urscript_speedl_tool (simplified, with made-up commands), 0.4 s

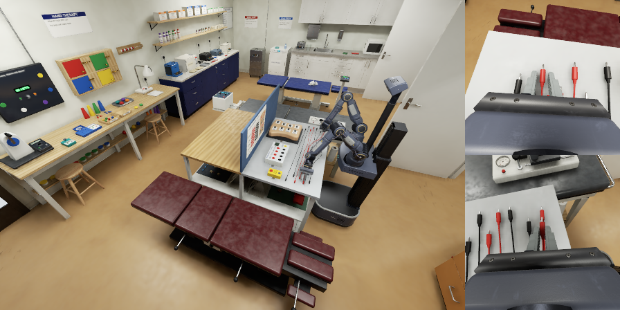R 1035 1213 1860, 38 71 60, 85 0 -53, 11. L 597 1254 1122, -28 71 -65, -92 0 39, 22. Base. Camera 1270, -1 64 77, 100 2 0

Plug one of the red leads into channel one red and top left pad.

right: speedl(in_tool([0.000, 0.000, 0.000, 0.00, 0.00, 0.00]), a=5)
right: rq_move(255)
left: speedl(in_tool([0.000, 0.000, 0.000, 0.00, 0.00, 0.00]), a=5)
left: rq_move(255)
set_base([0.000, 0.000, 0.000])
